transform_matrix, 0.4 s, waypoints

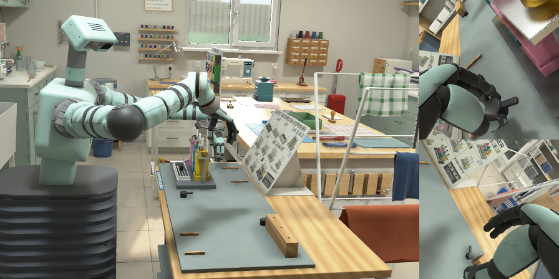R 499 -263 273, 0 1 -100, 94 35 0, 52, tips 13 7 104, 20 72 105, 5 72 106. L 601 289 60, 0 0 -100, -19 98 0, 17, tips 13 -23 104, 21 -52 105, 6 -53 105. Base. Camera 211 -1679 631, 17 96 -24, 99 -16 5
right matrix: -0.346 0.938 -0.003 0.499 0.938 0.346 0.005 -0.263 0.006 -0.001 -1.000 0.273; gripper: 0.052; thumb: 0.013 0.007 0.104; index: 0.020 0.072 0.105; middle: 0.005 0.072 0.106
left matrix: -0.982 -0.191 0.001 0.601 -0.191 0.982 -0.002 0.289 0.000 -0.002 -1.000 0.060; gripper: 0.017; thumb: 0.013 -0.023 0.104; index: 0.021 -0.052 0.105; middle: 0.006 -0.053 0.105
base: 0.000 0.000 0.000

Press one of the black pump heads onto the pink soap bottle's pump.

right matrix: -0.346 0.938 -0.002 0.499 0.938 0.346 0.005 -0.263 0.005 0.000 -1.000 0.274; gripper: 0.053; thumb: 0.012 0.007 0.104; index: 0.021 0.073 0.105
left matrix: -0.954 -0.298 0.005 0.554 -0.298 0.954 -0.002 0.269 -0.004 -0.003 -1.000 0.182; gripper: 0.002; thumb: 0.015 -0.043 0.098; index: 0.019 -0.042 0.102; middle: 0.005 -0.043 0.101
